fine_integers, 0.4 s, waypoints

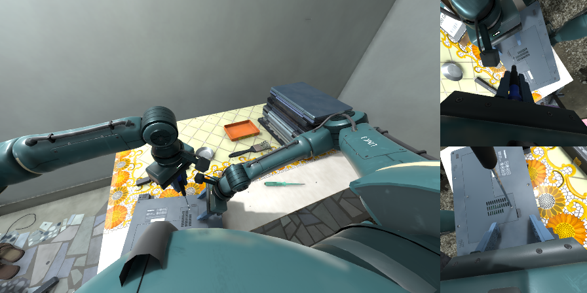R 342 -41 39, 15 56 -82, 97 -25 1, 66. L 357 2 190, 0 0 -100, -57 82 0, 17. Base. Head -20 45. Camera 105 -28 572, 67 -24 -71, -34 -94 0
34233,-4110,3899,-21235,-16532,-6830,6564,35736,160,19050,-9449,29931,49,1658,0,0,0,-3506,7842

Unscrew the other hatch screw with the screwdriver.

34261,-4108,3644,-21273,-16569,-6839,6573,35411,329,18705,-22693,21723,11,0,-9,-3,2,-3512,7838
